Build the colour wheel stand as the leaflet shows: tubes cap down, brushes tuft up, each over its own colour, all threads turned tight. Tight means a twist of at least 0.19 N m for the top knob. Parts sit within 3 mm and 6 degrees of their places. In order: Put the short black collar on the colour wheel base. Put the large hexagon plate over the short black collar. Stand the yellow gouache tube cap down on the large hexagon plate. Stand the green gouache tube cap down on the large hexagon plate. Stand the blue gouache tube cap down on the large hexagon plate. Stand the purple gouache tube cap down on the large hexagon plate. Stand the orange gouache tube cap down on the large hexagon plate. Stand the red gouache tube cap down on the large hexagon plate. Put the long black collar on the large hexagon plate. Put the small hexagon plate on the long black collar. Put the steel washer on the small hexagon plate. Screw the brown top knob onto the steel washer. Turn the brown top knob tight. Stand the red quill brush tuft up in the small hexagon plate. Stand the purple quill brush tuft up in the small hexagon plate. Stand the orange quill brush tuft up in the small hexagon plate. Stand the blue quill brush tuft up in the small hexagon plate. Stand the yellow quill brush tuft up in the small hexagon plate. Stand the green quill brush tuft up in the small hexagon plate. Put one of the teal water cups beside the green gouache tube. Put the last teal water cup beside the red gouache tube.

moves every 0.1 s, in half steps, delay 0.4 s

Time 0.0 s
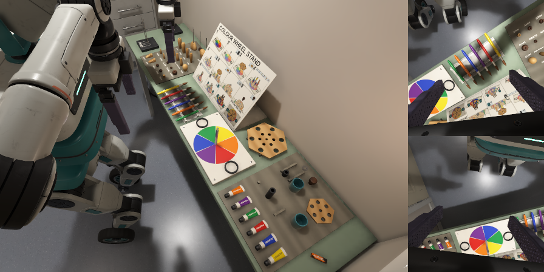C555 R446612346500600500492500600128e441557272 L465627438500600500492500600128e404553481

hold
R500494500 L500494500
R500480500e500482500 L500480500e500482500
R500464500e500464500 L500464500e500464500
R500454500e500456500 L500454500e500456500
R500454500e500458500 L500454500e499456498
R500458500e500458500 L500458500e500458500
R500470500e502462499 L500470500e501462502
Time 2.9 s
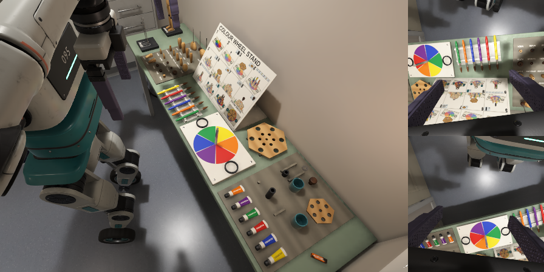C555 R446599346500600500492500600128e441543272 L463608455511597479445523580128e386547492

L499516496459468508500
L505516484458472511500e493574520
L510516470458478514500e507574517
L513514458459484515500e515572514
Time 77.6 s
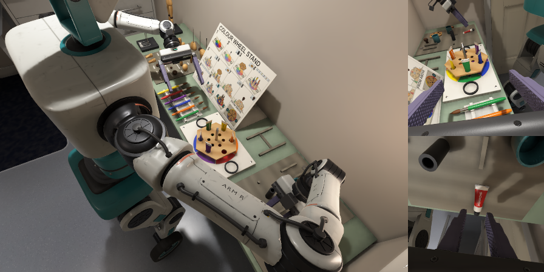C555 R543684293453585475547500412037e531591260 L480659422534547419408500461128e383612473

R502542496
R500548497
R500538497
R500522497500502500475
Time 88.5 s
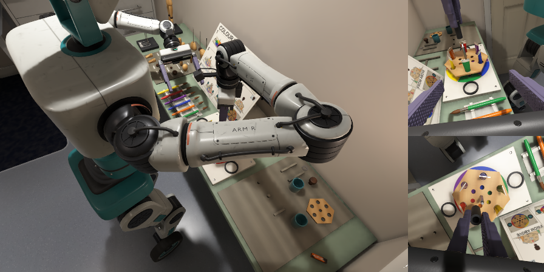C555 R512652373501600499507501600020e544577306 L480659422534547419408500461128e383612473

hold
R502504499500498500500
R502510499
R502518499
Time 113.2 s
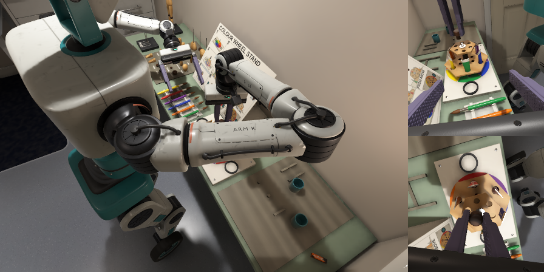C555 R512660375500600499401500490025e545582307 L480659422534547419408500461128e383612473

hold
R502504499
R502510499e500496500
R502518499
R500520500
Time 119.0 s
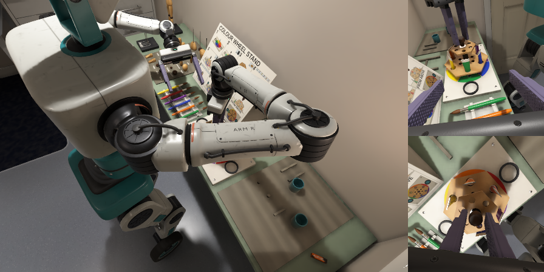C555 R511666376500600500470500404034e545586310 L480659422534547419408500461128e383612473

R500500500500384500500
R500500500500384500500e500494503
R500500500500382500500
R501500502501382502500
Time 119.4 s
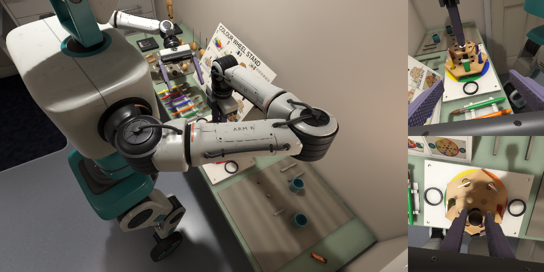C555 R511666376500600500555500417034e545585310 L480659422534547419408500461128e383612473

R500500500501384502500
R500500500500384500500e500494500
R500500500500384500500
R500500500500384500500
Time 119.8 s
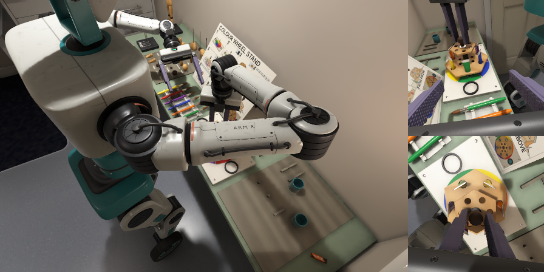C555 R511666376500600500600500491034e545585311 L480659422534547419408500461128e383612473

R500500500500384500500e500494500
R500500500500384500500
R500500500500384500500
R500500500500384500500
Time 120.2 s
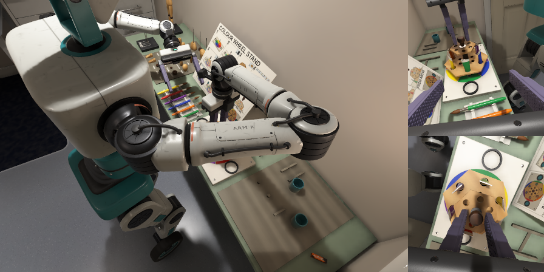C555 R511666376500600500570500571034e545585311 L480659422534547419408500461128e383612473

R500500500500384500500e500496503
R500500500500384500500
R500500500500384500500
R500502500500384500500
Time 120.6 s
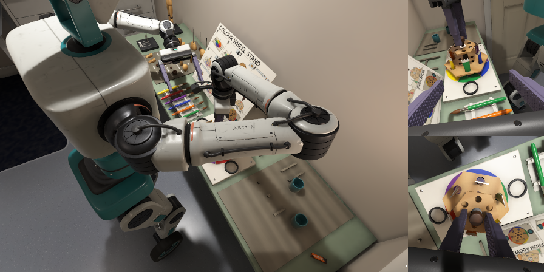C555 R511666376500600500489500599034e545584310 L480659422534547419408500461128e383612473

R500500500500384500500e500496500
R500500500500384500500
R500500500500392500480
R500500500500432500500
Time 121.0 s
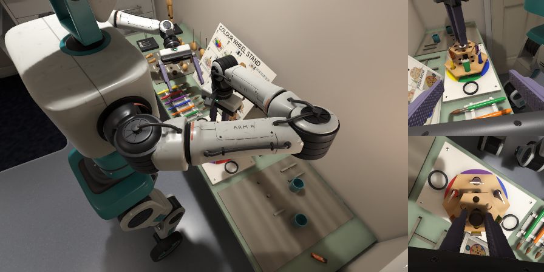C555 R511666376500600500416500554034e545584310 L480659422534547419408500461128e383612473

hold
hold
R500500500500500500500
hold
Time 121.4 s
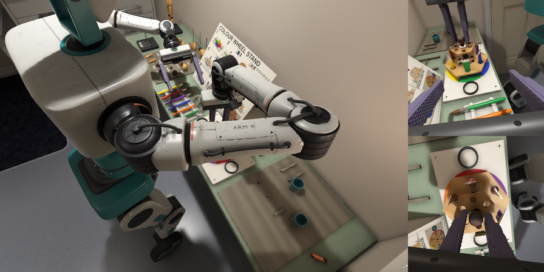C555 R511666376500600500403500477034e545584310 L480659422534547419408500461128e383612473

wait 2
R500500500500546500500e500494497
R500500500500592500500
R500500500500606500500
R500500500500606500500
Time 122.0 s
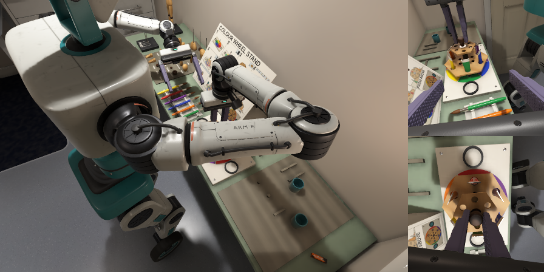C555 R511666376500600500404500472025e545584310 L480659422534547419408500461128e383612473

R500500500500608500500e500498500
R500500500500608500500
R500500500500608500500
R502500499500608500500
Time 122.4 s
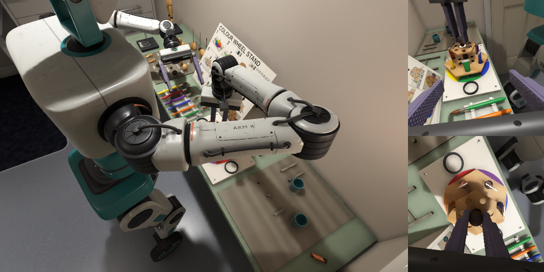C555 R510666376500600500403500526025e545584310 L480659422534547419408500461128e383612473

R502500499498608501500e500498500
R502500499498608501500
R502500499500608500500
R502500499499608498500
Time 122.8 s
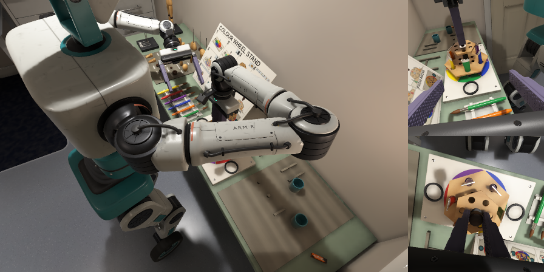C555 R510666376500600500453500588025e545584310 L480659422534547419408500461128e383612473

R502500499498608501500e500498500
R502500499498608501500
R502500499498608501500
R500500497498608501500
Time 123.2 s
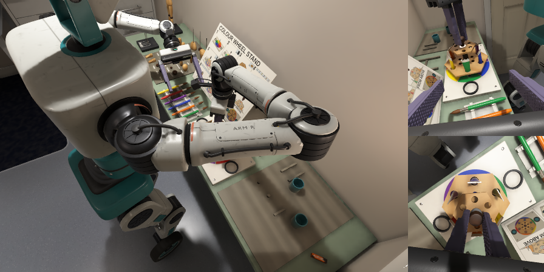C555 R510666376500600501533499594025e545585310 L480659422534547419408500461128e383612473

R500500497498608501500
R500500497498608501500e500496500
R500500497498608501500
R500500497498608501500
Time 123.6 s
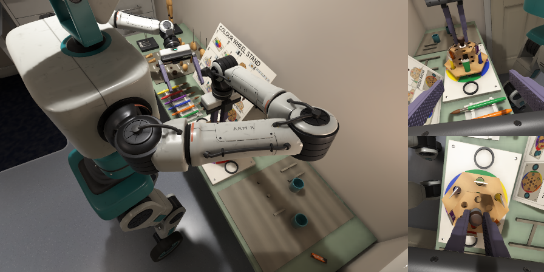C555 R511666376500600500592500540025e545585310 L480659422534547419408500461128e383612473

R499500498498608501500
R499498498500608500500e500500500
R499498498500608500500
R499498498500608500500
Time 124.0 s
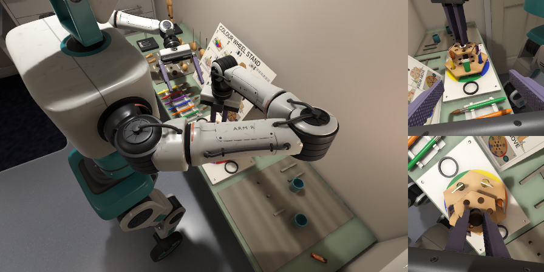C555 R511666376500600500592500460025e545585310 L480659422534547419408500461128e383612473

R499498498500608500500e500500500
R499498498501608502500
R499498498501608502500
R499498498500600500500e500500500
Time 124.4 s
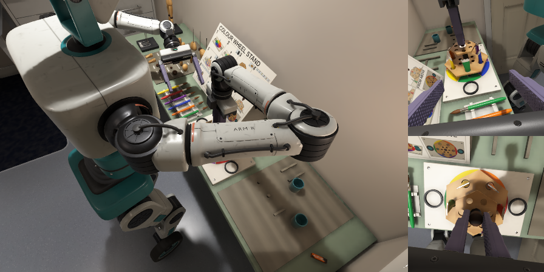C555 R511666376500600500533500406025e545586310 L480659422534547419408500461128e383612473

R500498500500562500500
hold
R500498500500504500500
hold
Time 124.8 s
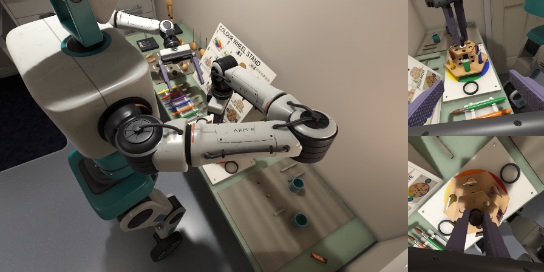C555 R511666376500600500453500412025e545587310 L480659422534547419408500461128e383612473

hold
hold
hold
hold
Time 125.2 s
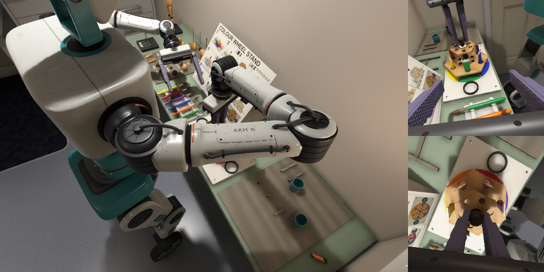C555 R511666376500600500430500428025e545587310 L480659422534547419408500461128e383612473

R500496500
hold
hold
R500496500500500500510
R500496500500500500509
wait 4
R499502498498472501500
R499502498500426500500
R500500500500394500500e500494500
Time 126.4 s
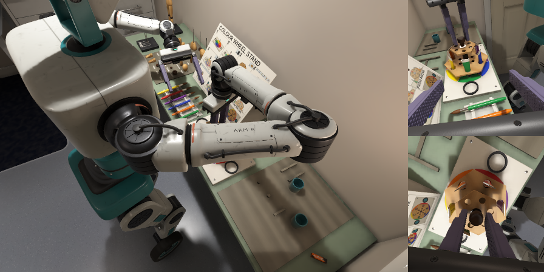C555 R511666376500600500430501428034e545587310 L480659422534547419408500461128e383612473

R500500500500386500500
R500500500500384500500
R500500500500384500500e500496503
R500500500500384500500
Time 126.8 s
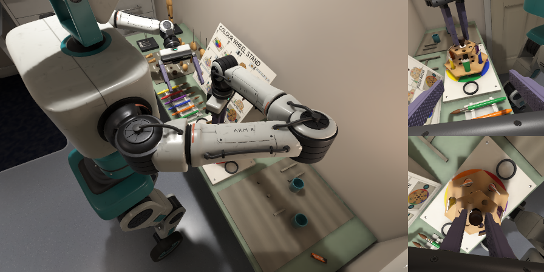C555 R511666376500600500461500408034e545587310 L480659422534547419408500461128e383612473

R500500500500384500500
R500502500500384500500
R500500500500384500500e500494500
R500500500501384502500
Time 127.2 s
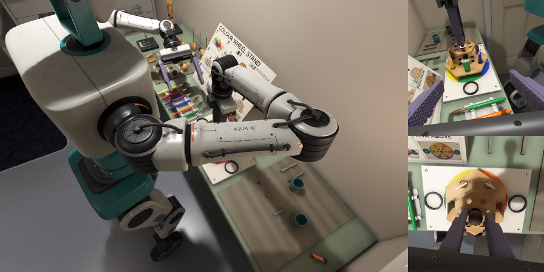C555 R511666375500600500536500407034e545586310 L480659422534547419408500461128e383612473

R500498500501384502500
R500500500500384500500e500496500
R500500500502384499500
R500500500500384500500
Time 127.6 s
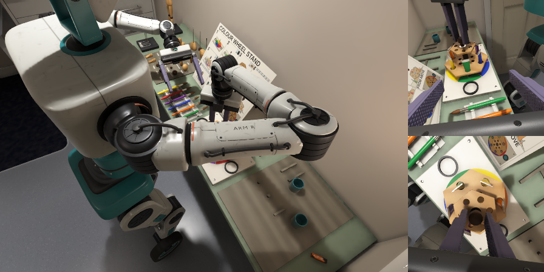C555 R511666375500600500598500480034e545585311 L480659422534547419408500461128e383612473

R500500500500384500500e500494500
R500502500500382500500
R500500500500382500500
R500500500500384500500
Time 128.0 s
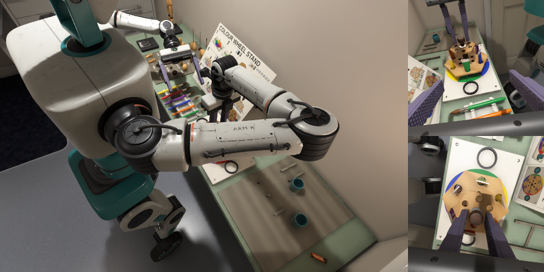C555 R511666376500600500578500563034e545585310 L480659422534547419408500461128e383612473

R500500500500384500500e500496503
R500500500500384500500
R500500500500384500500
R500502500500384500500
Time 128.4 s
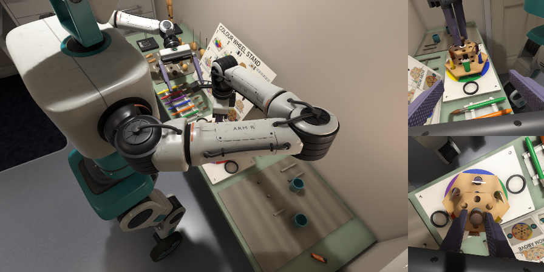C555 R511666376500600500499500600034e545585310 L480659422534547419408500461128e383612473

R500500500500384500500e500494500
R500500500500384500500
R500498500502384499500
R500500500502410499480
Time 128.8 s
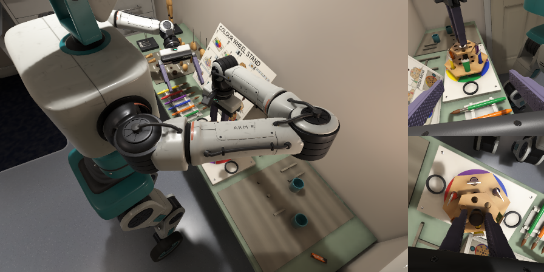C555 R511666376500600500422500563034e545584310 L480659422534547419408500461128e383612473

R500500500499458498500
hold
R500500500500500500500
hold
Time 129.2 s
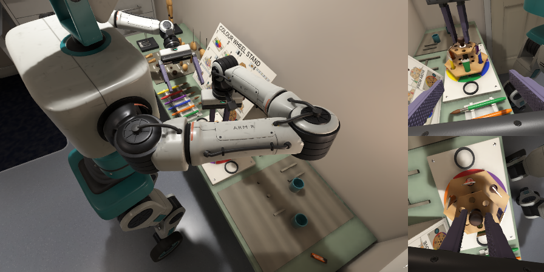C555 R511666376500600500402500482034e545584310 L480659422534547419408500461128e383612473

hold
hold
hold
hold
